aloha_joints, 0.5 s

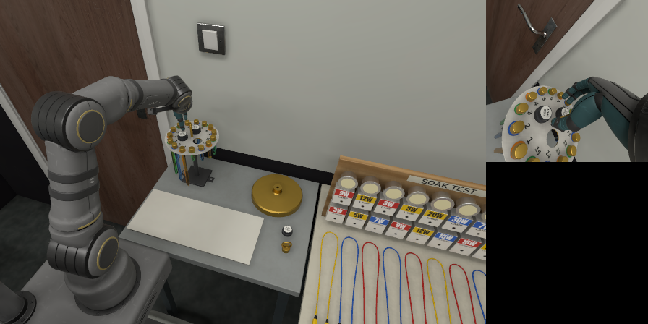R joints -3 14 -9 102 37 33 -55, 552 26 261, 6 0 -100, 91 40 6, 40, tips 13 13 105, 20 66 105, 5 66 106. Torso joints 579. Base. Camera -151 -391 847, 69 21 -69, 30 -95 1
[-0.057, 0.244, -0.153, 1.776, 0.651, 0.570, -0.957, 0.50, 0.013, 0.013, 0.105, 0.020, 0.066, 0.105, 0.005, 0.066, 0.106, 0.579, 0.000, 0.000, 0.000]

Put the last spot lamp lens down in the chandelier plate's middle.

[0.100, 0.249, -0.230, 1.811, 0.758, 0.535, -0.961, 0.50, 0.013, 0.012, 0.105, 0.020, 0.066, 0.105, 0.005, 0.067, 0.106, 0.579, 0.000, 0.000, 0.000]
